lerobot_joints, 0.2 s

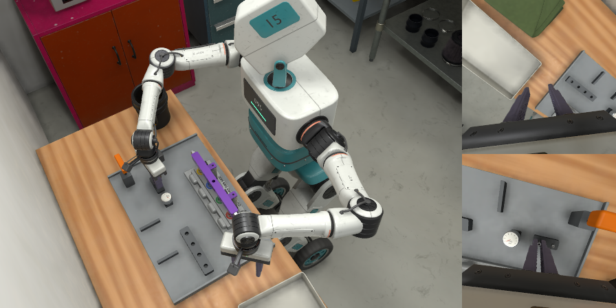R joints 99 16 -105 76 -79 80 -130, 525 -70 47, 0 0 -100, 13 -99 0, 9. L joints 140 67 -126 93 -71 100 70, 428 426 208, 0 0 -100, 74 -67 0, 50. Torso joints 278. Base. Camera 652 873 1464, -24 -53 -81, -88 47 -5
{"right_j1.pos": 98.7, "right_j2.pos": 16.4, "right_j3.pos": -104.9, "right_j4.pos": 76.1, "right_j5.pos": -78.5, "right_j6.pos": 80.1, "right_j7.pos": -130.2, "right_grip.pos": 7, "left_j1.pos": 139.9, "left_j2.pos": 66.6, "left_j3.pos": -126.4, "left_j4.pos": 93.2, "left_j5.pos": -71.4, "left_j6.pos": 99.7, "left_j7.pos": 69.8, "left_grip.pos": 39, "t1.pos": 277.7, "forward.pos": 0.0, "left.pos": 0.0, "turn_left.pos": 0.0}

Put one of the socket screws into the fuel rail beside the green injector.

{"right_j1.pos": 101.7, "right_j2.pos": 16.5, "right_j3.pos": -103.0, "right_j4.pos": 75.6, "right_j5.pos": -76.5, "right_j6.pos": 83.7, "right_j7.pos": -130.7, "right_grip.pos": 5, "left_j1.pos": 139.9, "left_j2.pos": 66.7, "left_j3.pos": -126.4, "left_j4.pos": 93.2, "left_j5.pos": -71.4, "left_j6.pos": 99.7, "left_j7.pos": 69.8, "left_grip.pos": 39, "t1.pos": 277.7, "forward.pos": 0.0, "left.pos": 0.0, "turn_left.pos": 0.0}
